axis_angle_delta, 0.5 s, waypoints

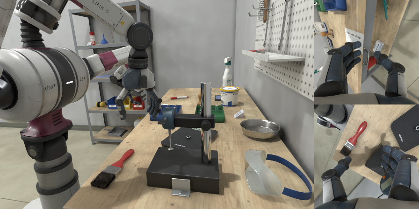R 440 -30 191, -13 8 -99, 79 62 -5, 77, tips 0 -48 145, 23 47 146, 0 47 146, -23 47 146. L 194 673 39, 71 -1 -70, -70 -1 -71, 31, tips 0 28 145, 23 -22 147, 0 -21 147, -23 -21 147. Camera 663 -597 387, -26 93 -27, 97 25 -7

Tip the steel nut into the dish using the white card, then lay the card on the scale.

right position: -6.8 -5.7 -8.4; rotation: -0.05 -0.09 -0.99 33.7; gripper: 7.8; thumb: 0.0 -0.1 0.0; index: 0.0 0.0 0.0; middle: 0.0 0.0 0.0; ring: 0.0 0.0 0.0
left position: 1.6 0.1 -2.7; rotation: 0.02 -1.00 -0.04 30.3; gripper: 2.4; thumb: 0.0 -0.5 0.0; index: 0.0 0.0 0.0; middle: 0.0 0.0 0.0; ring: 0.0 0.0 0.0
